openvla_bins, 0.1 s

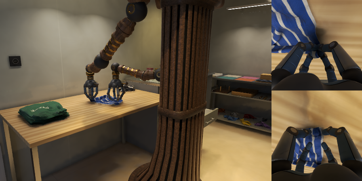R -177 71 1739, 0 97 23, -93 8 -35, 57, tips 0 -38 179, 38 0 179, 0 39 179, -38 0 179. L -423 71 1831, 0 97 22, 2 22 -97, 2, tips 0 11 175, 9 2 173, 2 -10 174, -10 3 174. Base. Camera 1319, 0 -98 -22

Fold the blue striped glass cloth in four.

128 132 131 128 122 126 74 128 128 128 128 128 128 128 128 128 128 128 128 130 128 127 128 128 128 0 128 128 128 128 128 128 128 128 128 128 128 128 128 128 128
